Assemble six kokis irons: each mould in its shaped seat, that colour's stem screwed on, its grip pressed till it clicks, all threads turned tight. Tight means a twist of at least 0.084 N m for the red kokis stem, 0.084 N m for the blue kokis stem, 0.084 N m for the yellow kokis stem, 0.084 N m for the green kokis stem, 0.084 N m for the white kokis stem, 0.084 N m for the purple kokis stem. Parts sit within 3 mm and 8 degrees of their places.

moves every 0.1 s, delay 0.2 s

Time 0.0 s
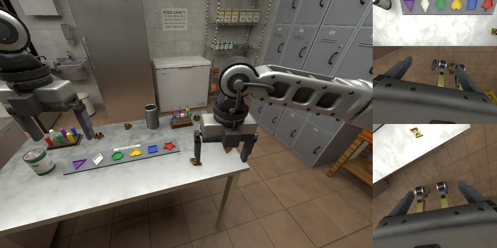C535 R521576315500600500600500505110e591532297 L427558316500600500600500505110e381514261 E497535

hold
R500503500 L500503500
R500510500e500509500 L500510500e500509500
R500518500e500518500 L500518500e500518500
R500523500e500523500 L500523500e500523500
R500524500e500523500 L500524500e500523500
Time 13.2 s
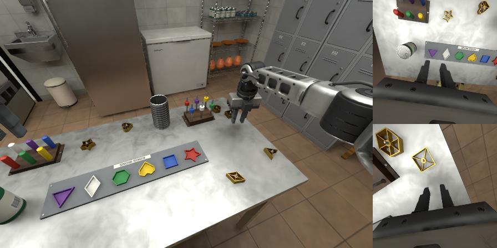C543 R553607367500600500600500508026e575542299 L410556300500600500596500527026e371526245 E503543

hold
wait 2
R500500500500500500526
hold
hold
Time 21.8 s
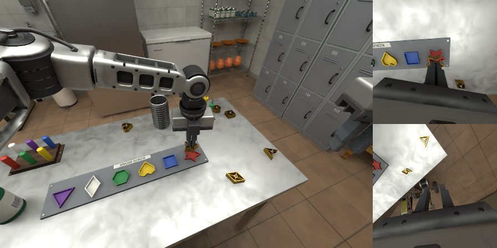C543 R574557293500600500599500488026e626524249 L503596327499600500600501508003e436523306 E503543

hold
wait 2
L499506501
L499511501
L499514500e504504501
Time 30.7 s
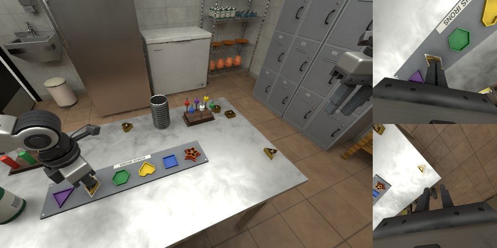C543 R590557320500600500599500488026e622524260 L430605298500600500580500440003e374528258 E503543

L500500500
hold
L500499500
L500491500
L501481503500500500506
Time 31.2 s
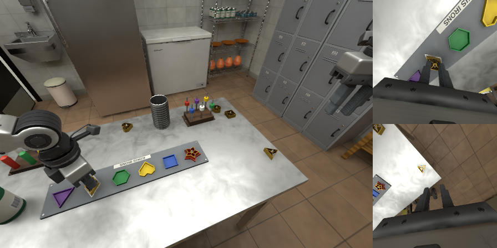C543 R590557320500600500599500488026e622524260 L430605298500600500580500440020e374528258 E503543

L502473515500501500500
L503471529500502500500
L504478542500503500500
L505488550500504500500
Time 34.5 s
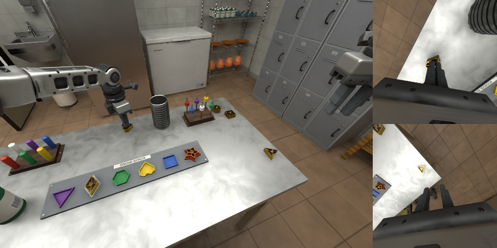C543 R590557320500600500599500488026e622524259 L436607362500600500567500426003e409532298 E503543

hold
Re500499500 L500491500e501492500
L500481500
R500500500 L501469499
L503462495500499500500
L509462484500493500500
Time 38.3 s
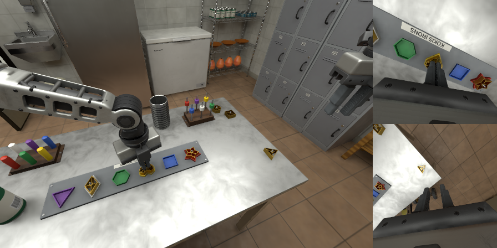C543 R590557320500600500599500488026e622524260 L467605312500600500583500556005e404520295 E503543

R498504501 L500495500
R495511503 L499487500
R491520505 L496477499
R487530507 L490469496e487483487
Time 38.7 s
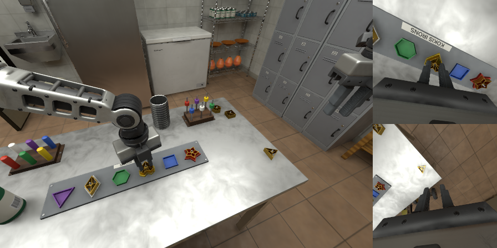C543 R590558321500600500599500488026e622524260 L467604312500600500583500556020e404520294 E503543

R484537510 L482463494e480481480
R482541511 L475462491e474484473
R481543511 L471462490
R482542511 L470462489
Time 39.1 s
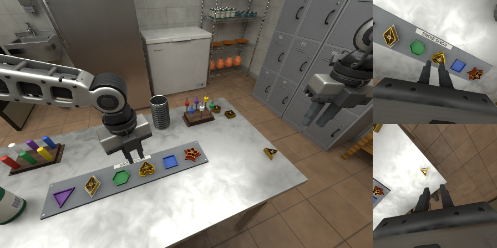C543 R584572324500600500599500488026e621527263 L461590311500600500583500556020e398514289 E503543

R484538509 L469462489
R487532507 L469463489
R492525505 L469463489
R496518503 L470464490
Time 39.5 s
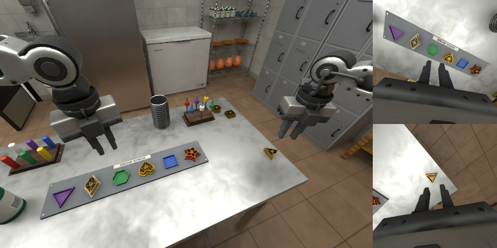C543 R577589328500600500599500488026e618533268 L448574306501600500583499555020e386511274 E503543

R499511501 L473468491
L477473492
R500501500 L482483494
L488495496
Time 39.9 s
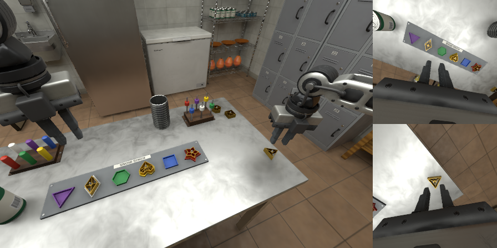C543 R575596329500600500599500488026e616536270 L436559301501600500583499555020e378513261 E503543

L493502498
hold
hold
hold
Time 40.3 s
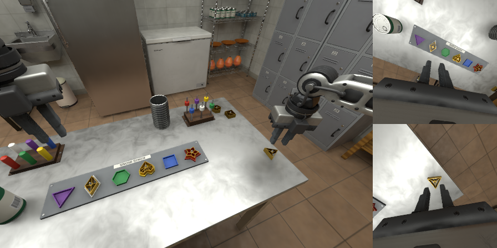C543 R575596329500600500599500488026e616536270 L432557300500600500583500555020e375515257 E503543

R500507500
R500514499
R500518499
R500517500
R500516500
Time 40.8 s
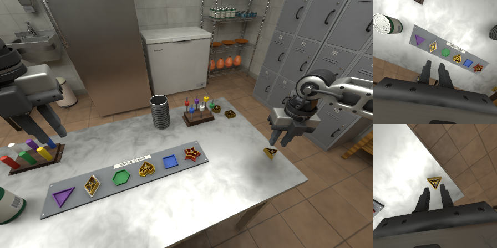C543 R575599329500600500599500488026e616537270 L432557300500600500583500555020e375515257 E503543

R500513500
R500509500
R500506500
hold
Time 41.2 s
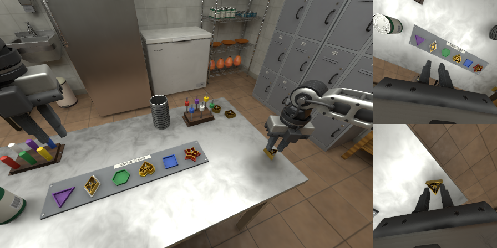C543 R575605329500600500599500488026e616540270 L432557300500600500583500556020e375515257 E503543

hold
R500500500500500500474
hold
hold
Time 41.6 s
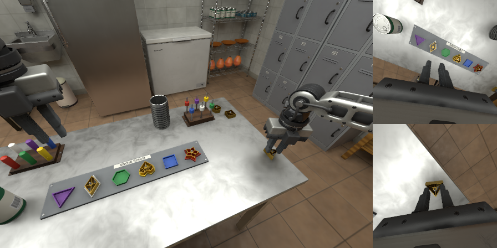C543 R575607329500600500599500488026e615540271 L432557300500600500583500556020e375515257 E503543

hold
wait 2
R500494500
R500486500
R500478501
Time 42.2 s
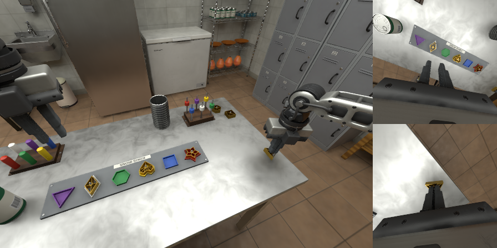C543 R575607329500600500599500488003e615540271 L432557300500600500583500556020e375515257 E503543

R500475500e502488499
R500477500
R500483500
R500491500
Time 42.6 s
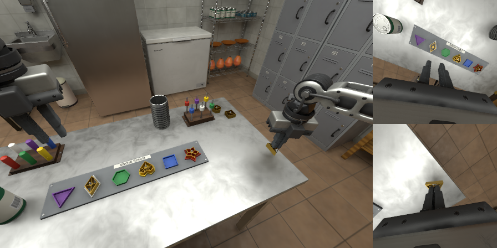C543 R575599329500600500599500488003e616537270 L432557300500600500583500556020e375515257 E503543

hold
hold
hold
B500500503
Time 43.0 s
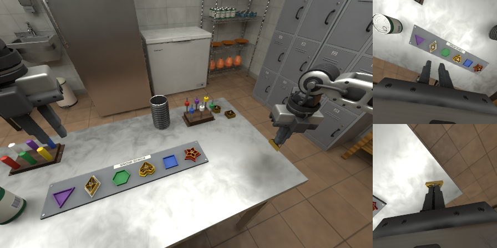C543 R575595329500600500599500488003e616535270 L432557300500600500583500556020e375515257 E503543

B500500512
B500500525
R499499500 L499500499 B500500538
R498499501 B500500550
B500500559
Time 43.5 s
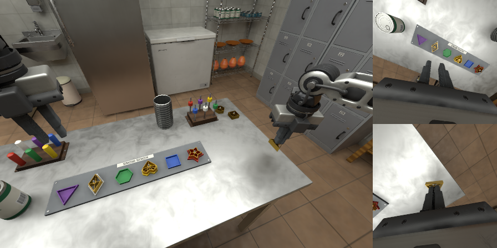C543 R575595329500600500599500488003e616535270 L432557300500600500583500556020e375515257 E503543

B500500567
B500500572
R499500500 L499500500 B500500576
B500500577
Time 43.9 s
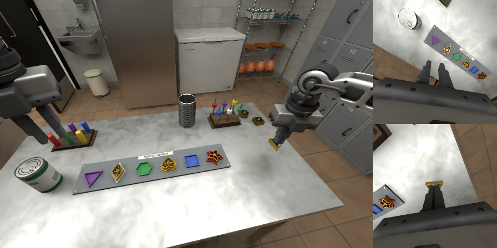C543 R575595329500600500599500488003e616535271 L431557300500600500583500556020e375515256 E503543

B500500575
B500500570
B500500564
B500500556
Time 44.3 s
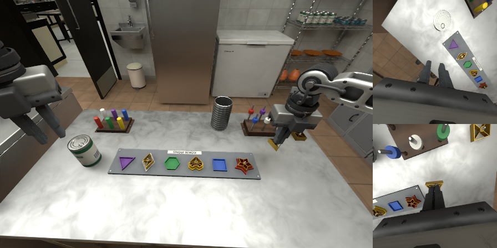C543 R574595329500600500599500488003e616535271 L431557300500600500583500556020e375516256 E503543

R501500500 L501500500 B500500545
B500500533
R501500499 B500500520
B500500508
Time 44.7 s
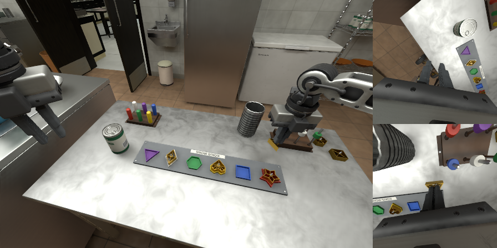C543 R575595329500600500599500488003e616535271 L431557300500600500583500556020e375515256 E503543

R501500499 L501500501
hold
L500500500
hold
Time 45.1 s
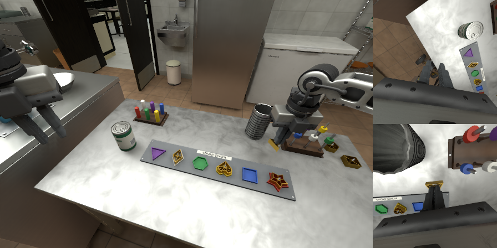C543 R575595329500600500599500488003e616535270 L432557300500600500583500555020e375515257 E503543

hold
R500498500
R499490500
R495482500
R480481500
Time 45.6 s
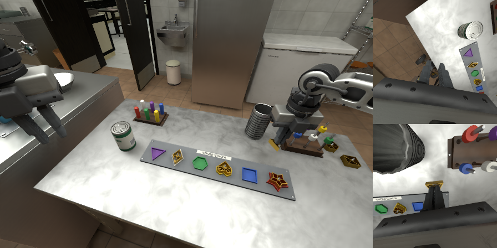C543 R575594329500600500599500488003e616535270 L432557300500600500583500556020e375515257 E503543

R463485500
R451493500
R446500500500501500500
R445504500
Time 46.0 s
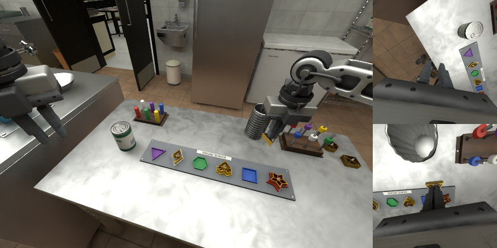C543 R564587329500600500599500488003e613533274 L432557300500600500583500556020e375515257 E503543

R445505500
R445505500
R445504500e463500525
R444504499
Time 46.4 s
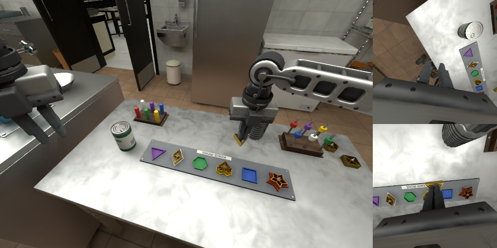C543 R540589329501600500599499487003e601535286 L432557300500600500583500556020e375515257 E503543

R444503500
R445504500
R445504500500501501500
R445504499
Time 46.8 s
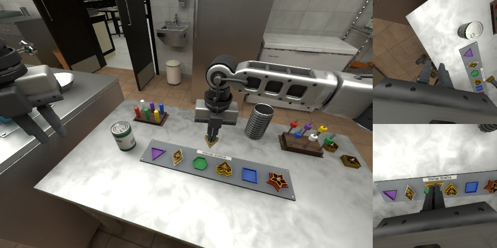C543 R516590329501600500599499487003e583535297 L432557300500600500583500556020e375515257 E503543

R445504500
R446504500
R447504500
R453505500
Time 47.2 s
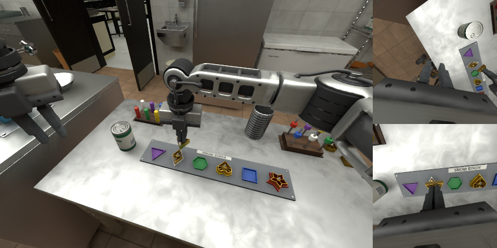C543 R493592328500600499599500486003e562537302 L432557300500600500583500556020e375515257 E503543

R462506500
R476509500501501500500
R488511500
R496507500
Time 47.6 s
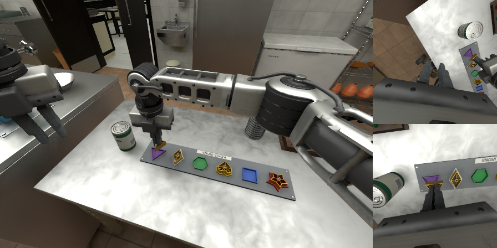C543 R474595328500600500599500486003e542537301 L432557300500600500583500556020e375515257 E503543

hold
hold
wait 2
R501506501
R501512502
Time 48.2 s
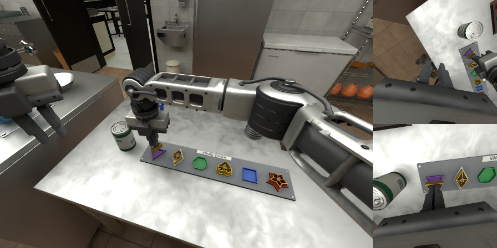C543 R472597328500600500599500485003e539539300 L432557300500600500583500556020e375515257 E503543

R501514502
R500512501
R500510500
R500509500
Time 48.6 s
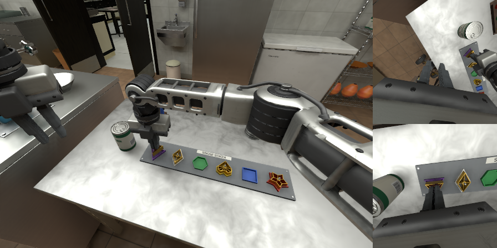C543 R473602329500600500599500485003e538541300 L432557300500600500583500556020e375515257 E503543

R500506500
R500504500
R500502500
hold
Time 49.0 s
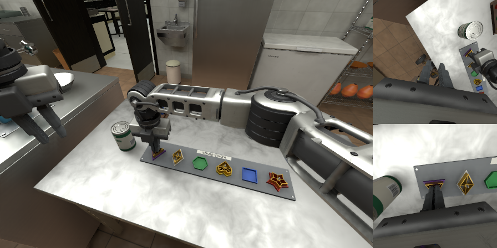C543 R473605329500600500599500485003e538543299 L432557300500600500583500556020e375515257 E503543

hold
R500501500500500500517
hold
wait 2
R500495500
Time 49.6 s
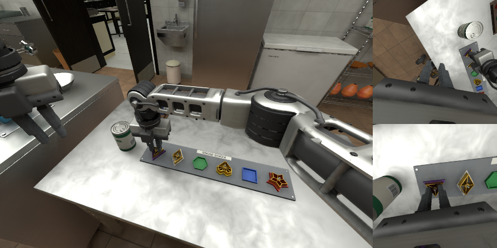C543 R473606329500600500599500485020e538543299 L432557300500600500583500556020e375515257 E503543

R501485500
R508474500500500500506
R519466499500501500500
R533467499500502500500
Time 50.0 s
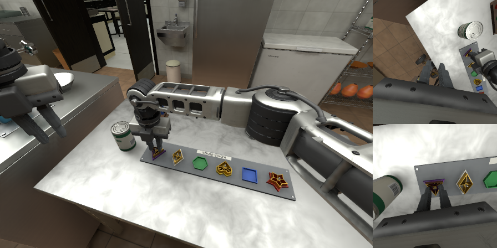C543 R473603329500600500599500485020e538541300 L432557300500600500583500556020e375515257 E503543

R545475498499503500500
R552485497499504500500
R555492497500504500500
R556496497500503500500
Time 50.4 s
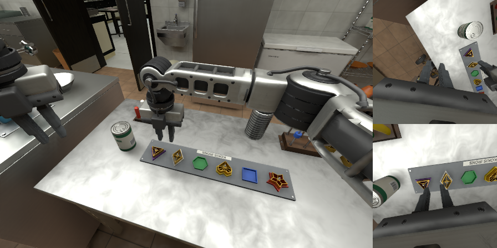C543 R486590328500600500598500483026e553535302 L432557300500600500583500556020e375515257 E503543

R557497497499503499500
R557497497499504499500
R556497498500504500500
R556497497500503500500
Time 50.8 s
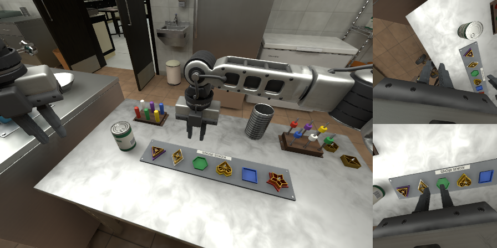C543 R510587327500600500597500477026e576534299 L432557300500600500583500556020e375515257 E503543

R556497497499503499500
R556497497499504499500
R556497497500504500500
R556497497500503500500
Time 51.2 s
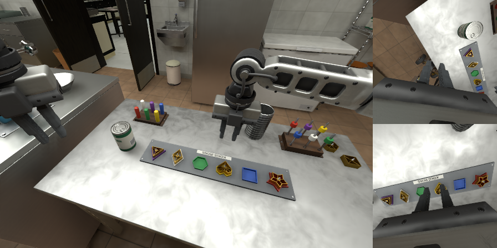C543 R534586326500600500596500472026e596533290 L432557300500600500583500556020e375515257 E503543

R556497498500503500500
R556497498500504499500
R557497497500504499500
R556497497499503500500
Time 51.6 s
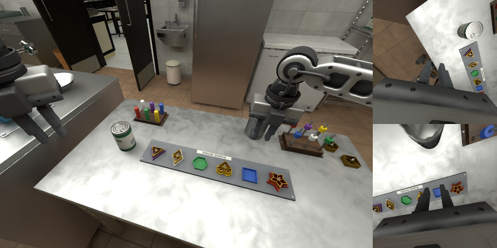C543 R558584325500600500595501468026e612533276 L432557300500600500583500556020e375515257 E503543

R556497497499504500500
R556497497500504499500
R556497497500504499500
R556497497500503500500
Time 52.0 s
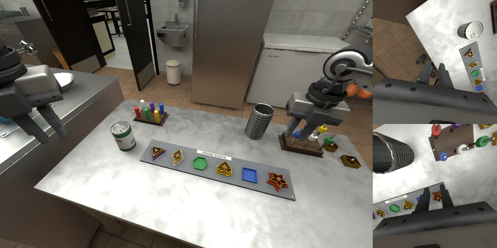C543 R582583324500600500593500462026e621532263 L432557300500600500583500556020e375515257 E503543

R556497497500503500500
R556497497500504499500
R556499498500504499500
R555504498500503500500
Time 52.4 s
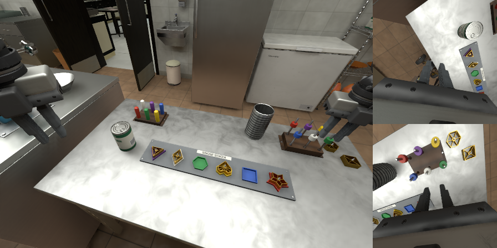C543 R606582322500600500591500458026e625532253 L432557300500600500583500556020e375515257 E503543

R554512497500503500500e502499496
R545520498500504499500e500501499
R531527499501504499500e500504501
R517528500500503499500
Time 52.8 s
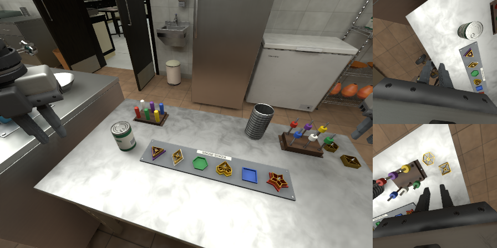C543 R630584321499600499588500453026e626532250 L432557300500600500583500556020e375515257 E503543

R507522500500502500500
R501514500500502500500
hold
hold
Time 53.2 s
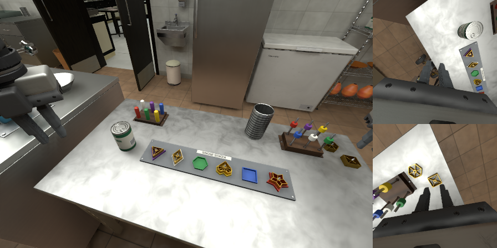C543 R639594321500600500586500449026e626534251 L432557300500600500583500556020e375515257 E503543

hold
hold
R500507500
R500514499
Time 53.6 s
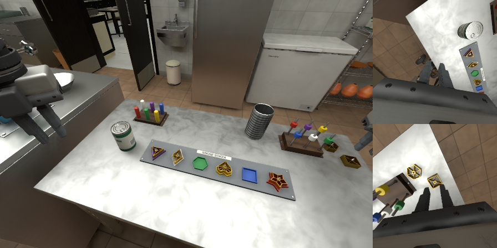C543 R639596321500600499585500448026e626534251 L432557300500600500583500556020e375515257 E503543

R499518499
R499518500
R500516500
R500513500
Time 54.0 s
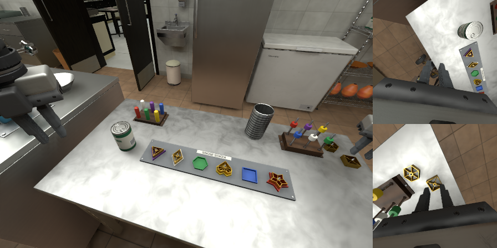C543 R639602321500600499585500448026e626536251 L432557300500600500583500556020e375515257 E503543

R500509500
R500506500
R500503500
hold
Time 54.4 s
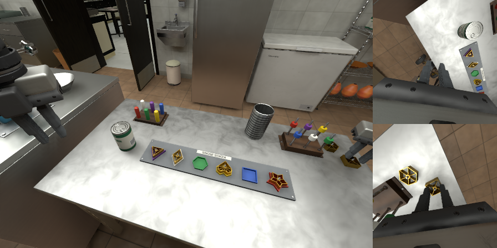C543 R639607321500600499585500448026e626537252 L432557300500600500583500556020e375515257 E503543

hold
R500500500500500500474
hold
hold
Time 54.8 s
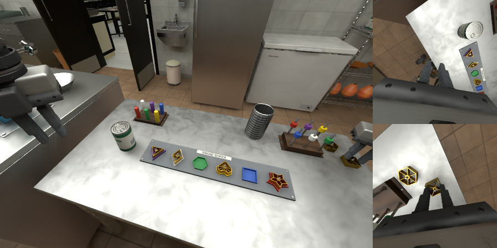C543 R639607321500600499585500448023e625537252 L432557300500600500583500556020e375515257 E503543

hold
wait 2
R499490500
R496480499
R483473498
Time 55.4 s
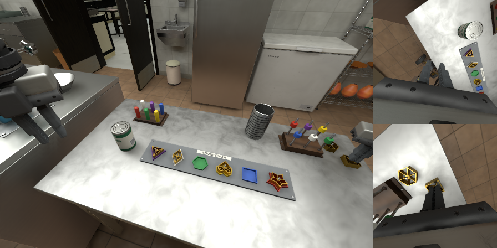C543 R639607321500600499585500448003e625537252 L432557300500600500583500556020e375515257 E503543

R467474496
R455482494
R448491492500499500500
R445497492
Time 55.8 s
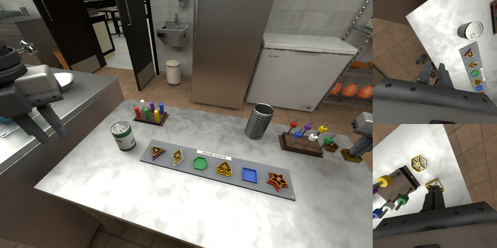C543 R629597320500600500585500448003e627535248 L432557300500600500583500556020e375515257 E503543

R444499492
R444499492
R444499492e497498512
R444499492
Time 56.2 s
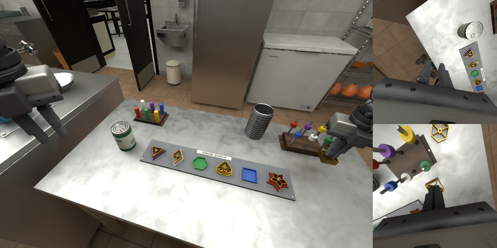C543 R606595316501600500586499448003e627534247 L432557300500600500583500556020e375515257 E503543

R444498492
R444499492
R445499493
R445498493
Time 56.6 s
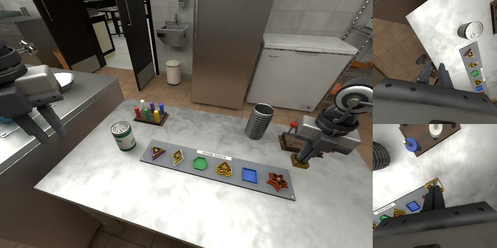C543 R582595312501600500586499449003e625535253 L432557300500600500583500556020e375515257 E503543

R446498492
R452500493e482502530
R461503495e484501525
R475507497
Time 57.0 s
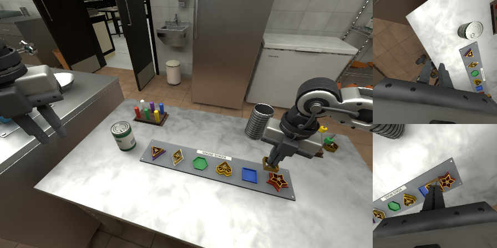C543 R559594309500600500586499449003e619537266 L432557300500600500583500556020e375515257 E503543

R487509498500499500500
R495507499
hold
hold
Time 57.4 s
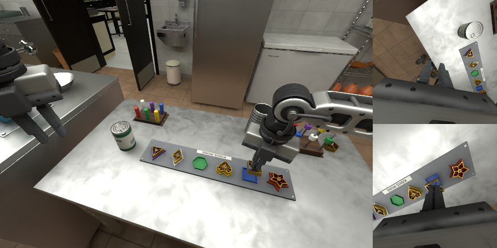C543 R549597307501600500586499449003e613538274 L432557300500600500583500556020e375515257 E503543

hold
R500505500
R500511500
R500514500
R500513500
